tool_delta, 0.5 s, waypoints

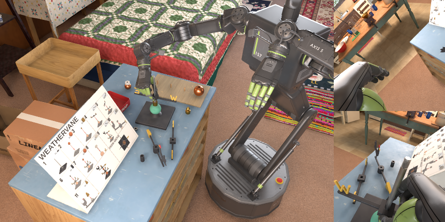R -67 926 1074, 39 91 -15, -32 -2 -95, 12, tips 15 27 124, 15 64 125, 6 44 65, -9 40 58, -21 40 53. L 298 669 778, 0 100 0, 59 0 81, 96, tips 15 12 123, 21 -106 124, 4 -106 125, -13 -107 122, -28 -104 102. Base. Camera 1059, -1 69 72, 100 1 0

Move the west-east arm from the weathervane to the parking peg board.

R502500493500500500488t502522493i504479493m500500498r499501499l500500499 B500500500
